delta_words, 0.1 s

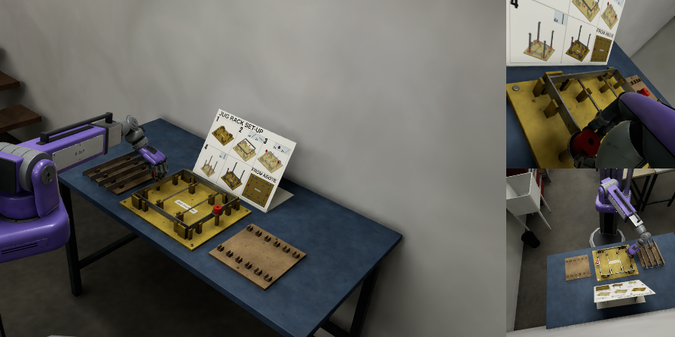R -295 1030 1658, 1 100 0, 97 0 -23, 24, tips 16 28 122, 22 68 123, 4 66 123, -13 59 119, -28 62 108. Base. Camera 1105, 4 50 86, 100 -9 0

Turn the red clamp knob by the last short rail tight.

R left 1 down 1 away 1 cw 29 close 15t504519493i499485497m500494498r500500500 B500500500
